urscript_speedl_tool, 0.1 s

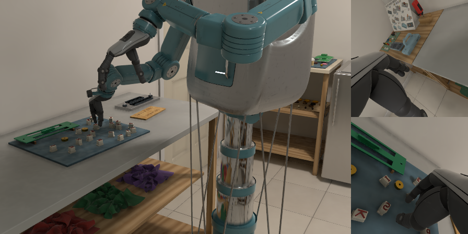R -303 494 1480, 0 100 0, -57 0 82, 15, tips 15 26 125, 15 68 126, 6 44 74. L -140 237 1043, 0 100 0, 84 0 54, 96, tips 15 12 123, 21 -106 124, 4 -106 125. Base. Camera 1406, 0 31 95, 100 0 0

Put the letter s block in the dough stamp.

speedl(in_tool([0.062, -0.012, 0.025, -0.04, 0.00, -0.04]), a=5) # right
rq_move(216) # right
set_thumb([0.000, 0.000, 0.000]) # right
set_index([0.000, 0.000, 0.000]) # right
set_middle([0.000, 0.000, 0.000]) # right
speedl(in_tool([0.000, 0.000, 0.000, 0.00, 0.00, 0.00]), a=5) # left
rq_move(0) # left
set_thumb([0.000, 0.000, 0.000]) # left
set_index([0.000, 0.000, 0.000]) # left
set_middle([0.000, 0.000, 0.000]) # left
set_base([0.000, 0.000, 0.00])
